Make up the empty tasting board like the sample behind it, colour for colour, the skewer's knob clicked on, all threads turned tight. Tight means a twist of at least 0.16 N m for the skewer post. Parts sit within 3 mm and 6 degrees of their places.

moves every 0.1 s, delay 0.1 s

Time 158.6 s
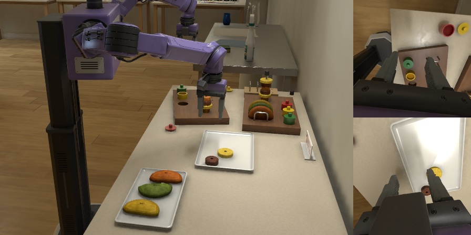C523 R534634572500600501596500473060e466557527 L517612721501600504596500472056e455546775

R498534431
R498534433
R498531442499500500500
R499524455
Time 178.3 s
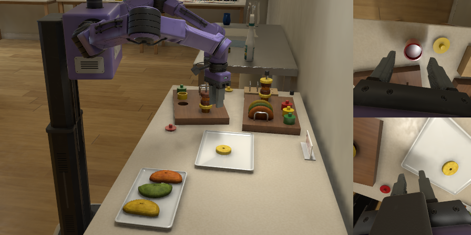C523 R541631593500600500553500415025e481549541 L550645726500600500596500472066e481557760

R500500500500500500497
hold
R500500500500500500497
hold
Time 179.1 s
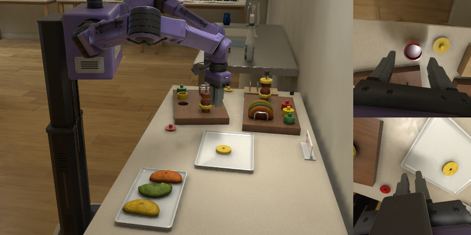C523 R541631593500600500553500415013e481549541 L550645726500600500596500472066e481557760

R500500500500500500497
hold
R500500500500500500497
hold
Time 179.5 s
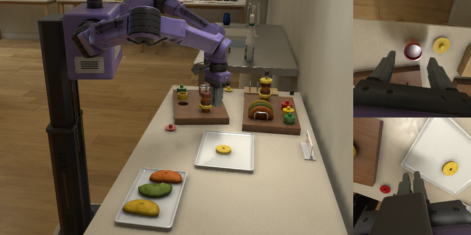C523 R541632593500600500553500415005e481549541 L550645726500600500596500472066e481557760

R500500499500500500516
R501502494
R502505486
R503512472
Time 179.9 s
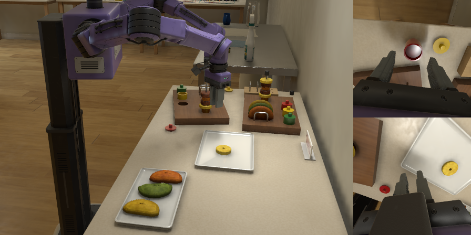C523 R541632593500600500553500415021e481549541 L550645726500600500596500472066e481557760

R505519458500500500540
R506527446500500500540e486519480
R508532440500500500520e486523480
R507537441e488524483
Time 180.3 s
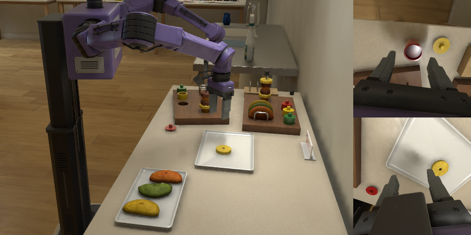C523 R542637581500600500553500415061e478552536 L550645726500600500596500472066e481557760

R507538444e491523487
R505533455
R504525466
R502515480
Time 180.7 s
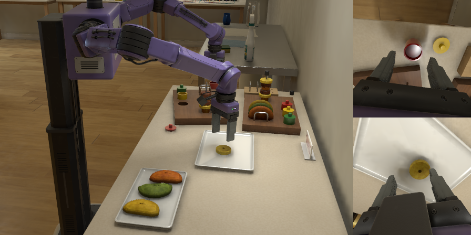C523 R545650562499600500553501415070e474560532 L550645726500600500596500472066e481557760

hold
hold
hold
R500500500
hold
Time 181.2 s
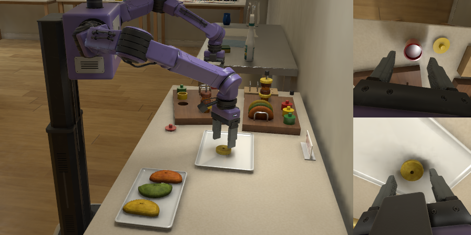C523 R545652558500600500553500415070e474562531 L550645726500600500596500472066e481557760

R500501500500500500497
R500505500500500500496
R500510500
R500517500500500500497
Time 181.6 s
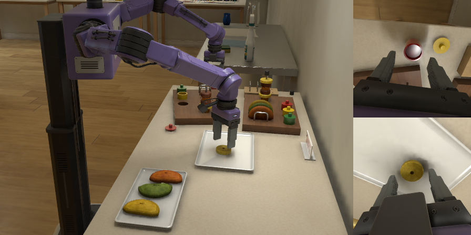C523 R545653558500600500553500415066e474562531 L550645726500600500596500472066e481557760

R500521500
R500520501500500500497
R500515500
R500508500500500499497
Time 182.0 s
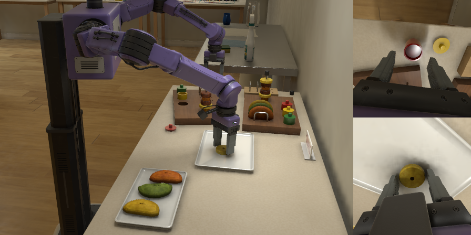C523 R545659558500600500553500415060e476564532 L550645726500600500596500472066e481557760

hold
R500501500500500500497
R500500500500500500500
R500500500500500500497
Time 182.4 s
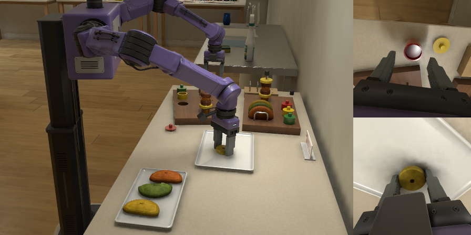C523 R545661558500600500553500415054e476565533 L550645726500600500596500472066e481557760

hold
R500499500500500500497
hold
R500495500 L501501500
R500489501 L502503500
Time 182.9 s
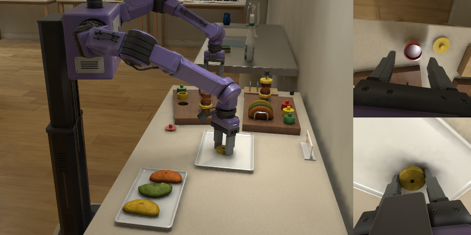C523 R545661558500600500553500415051e476565533 L550645726500600500596500472066e481557760

R499478508 L503504500
R497468518e494488497 L504504500
R495460534500501500500e498484501 L503503500
R493457549e503482506
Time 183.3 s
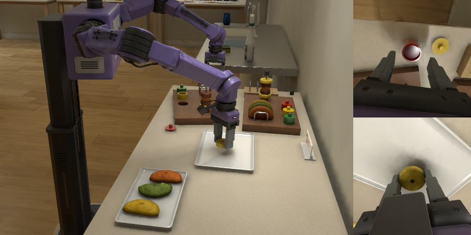C523 R545654561500600500553500415051e475562532 L551646726500600500596500472066e482558759

R492456560500501500500 L500501501
R491457567500501500500
R490460570500502500500
R489462572e518474528
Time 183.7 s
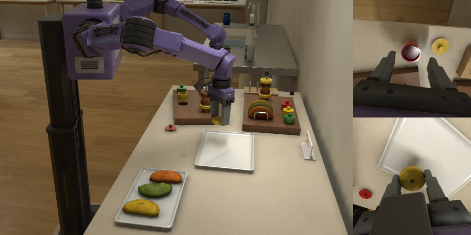C523 R542640580501600500552500415051e477555535 L552646726500600500596500472066e482558759

R489464573501502501500e520475533 L500500500
R489466573e520476536
R490467574501502501500e520476541
R490468575e519477545
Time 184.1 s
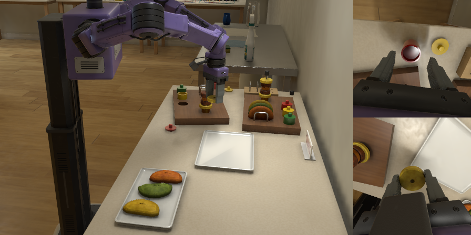C523 R539628604500600500550500414051e483547545 L552646726500600500596500472066e482558759

R490472574500502500500e518480548
R489477571e516483549
R491486560e514490542
R493494546
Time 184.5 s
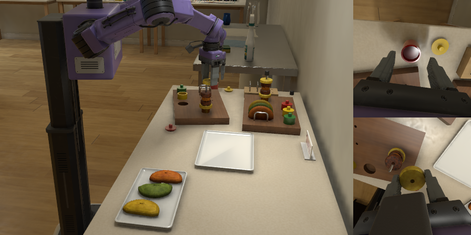C523 R536619627500600500548500413051e489540560 L552646726500600500596500472066e482558759

R496499528
hold
hold
hold
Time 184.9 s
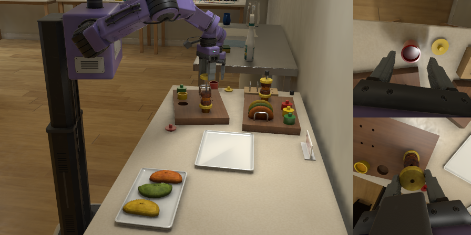C523 R535619637500600500548500413051e492538569 L552646726500600500596500472066e482558759

hold
hold
R500502500
R500504500
R500508500500501500500
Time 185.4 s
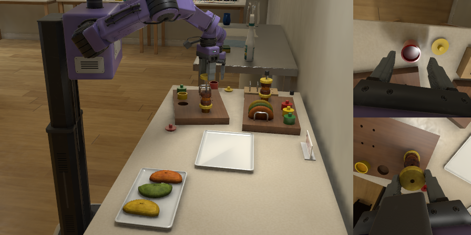C523 R535619637500600500548500413051e492538569 L552646726500600500596500472066e482558759

R499512500
R499519500
R500524500
R500529500
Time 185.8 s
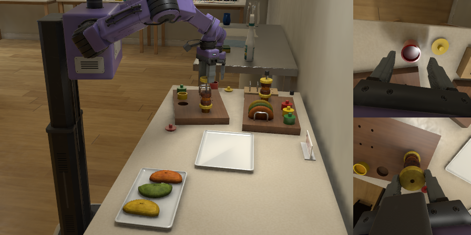C523 R535622637500600500548500412051e493539570 L552646726500600500596500472066e482558759

R500529500e507515502
R500524500
R500515500
R500507500
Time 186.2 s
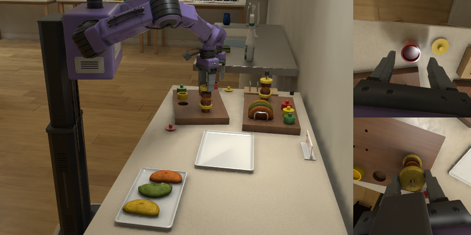C523 R535631637500600500548500412051e495544571 L552646726500600500596500472066e482558759

hold
R499501500
hold
hold
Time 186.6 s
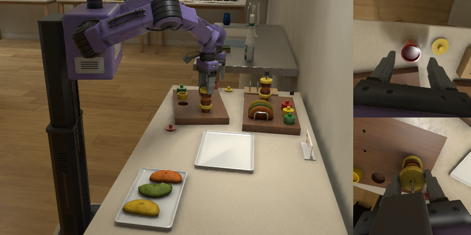C523 R535633637500600500548500412051e496545571 L552646726500600500596500472066e482558759

hold
R500500500500500500515
hold
hold
hold
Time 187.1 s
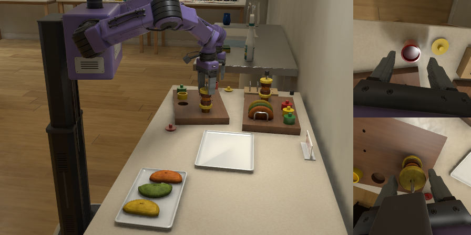C523 R535633637500600500548500412066e496545571 L552646726500600500596500472066e482558759

R500496500 L500501500
R500489500 L499503501
R500477500 L499508502
R500464500 L498513502
R501456491e488482488 L498518502499500500500
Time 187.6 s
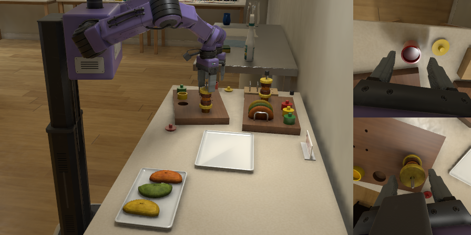C523 R535631637500600500548500412066e495543571 L552647726500600500596500472066e482558759

R504456475e485485477 L499521501
R508462457e482490465 L499520501
R511471442e479495458 L500516500
R512479434e478500456 L500511499
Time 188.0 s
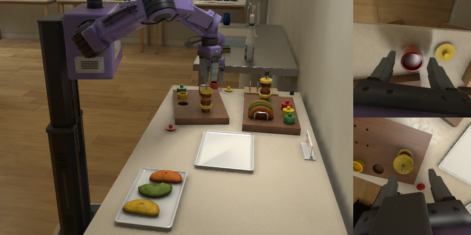C523 R536615629500600500548500412066e490538564 L551654727500600499596500472066e483561758

R512486430e477505456
R513491429e477509458
R513495428e477511461
R513498429e478513465
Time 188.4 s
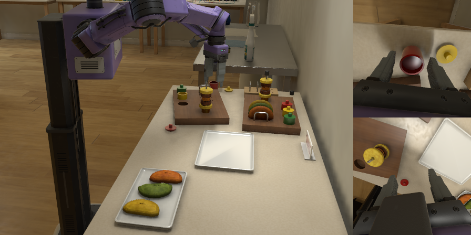C523 R540611610500600501548501412066e483539550 L551656727500600500596500472066e484562758

R512502431e480514470
R511504441e484513476
R508504454e488511483
R505503471
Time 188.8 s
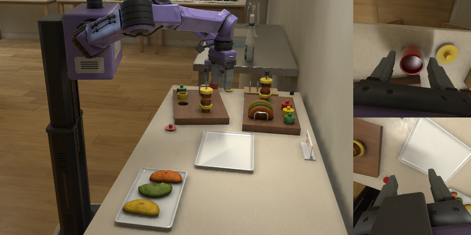C523 R544611585500600501548501412066e476543539 L551656727500600500596500472066e483563758

R503502485
hold
hold
hold
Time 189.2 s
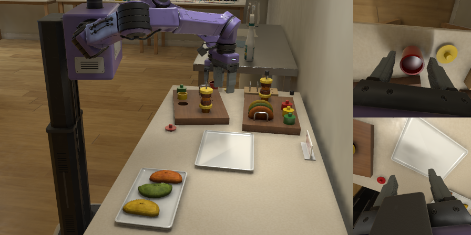C523 R545612580500600500548500412066e474545537 L551656727500600500596500472066e483563758

L500500500500500500475
hold
hold
hold
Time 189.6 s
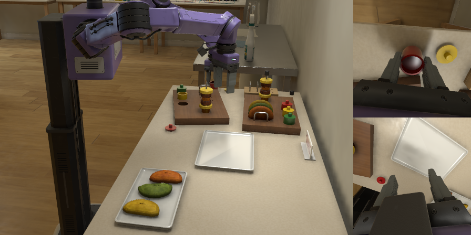C523 R545612580500600500548500412066e474545537 L551656727500600500596500472044e483563758

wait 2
R494504504 L500494500
R486508509 L499488499
R473517517 L495476492
R461524524500500500497 L490467483
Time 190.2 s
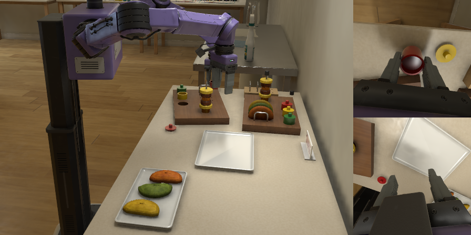C523 R543613582500600500548500412066e474545536 L551654727500600500596500472045e483562758

R452532529e492506490 L481460469501501500500
R447537531500500500497e494508492 L474458457e493475501
R446541532e498510494 L468460447
R447543531500500500497 L465464442500501500500
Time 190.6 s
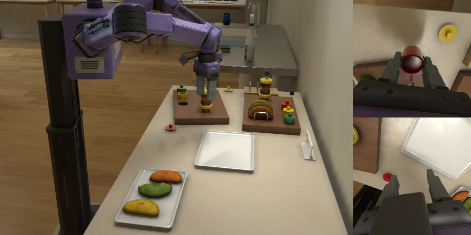C523 R530622590500600500548500412059e471546534 L546644719500600500596500471045e481555759

R447546530 L463472438
R448547528501500500497 L461481435499502501500
R451548526e515511508 L459492433
R455545523501499501497e518514510 L459500432500502501500e517486469
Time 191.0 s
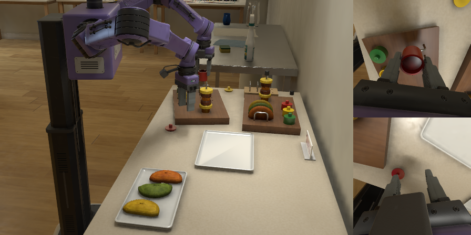C523 R511639601501600499548499412053e473549534 L533633697501600500595499470045e481547755

R464538518e517513510 L459509432500502501500e520491464
R473527514501500501497e514511509 L460515433e522495459
R484516508501500500500 L462523438499502500500e522499456
R492507504500500500497 L465528444e522505455
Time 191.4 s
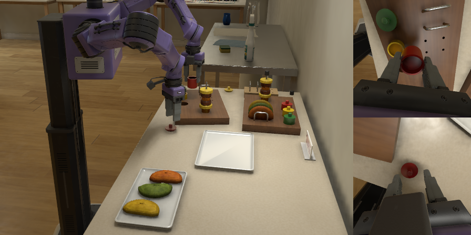C523 R501650606500600500548500412047e478553537 L522635678500600501595500469045e487543744

L473528456e518509462
R500500500500500500497 L481524469
L490516483
R500500501500500500497
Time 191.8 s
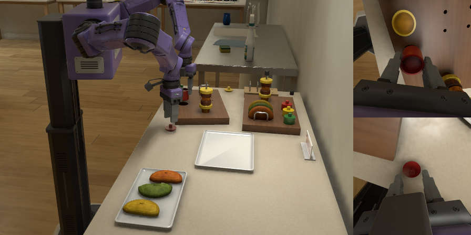C523 R499652607500600500548500412041e479553538 L512645661500600500595500467045e493544731

R500500501
R499500500500500500497
R500500500
hold
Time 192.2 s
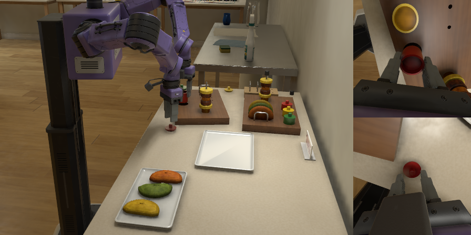C523 R499652607500600500548500412035e479553538 L511646660500600500595500467045e494545729

L500501500
L501503501
L501505501
L501506501
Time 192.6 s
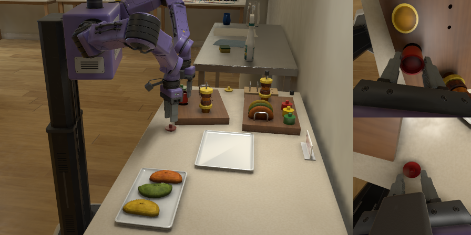C523 R499652607500600500548500412035e479553538 L511646660500600500595500467045e494546729

L500507501
L500507500
L500508500
L500507500
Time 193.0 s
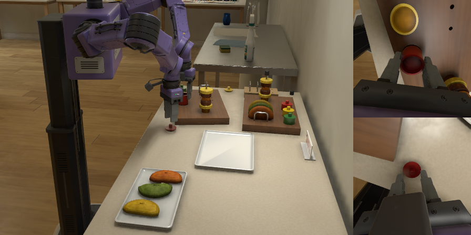C523 R499652607500600500548500412035e479553538 L512649661500600500595500467045e495547728

L500507500
L500498500
hold
hold
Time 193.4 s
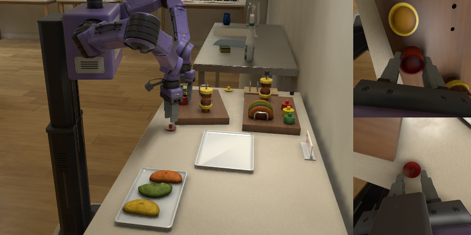C523 R499652607500600500548500412035e479553538 L512650661500600500595500467045e495548728

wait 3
L500500500
L500502501
L500504501501501500500
L500506501
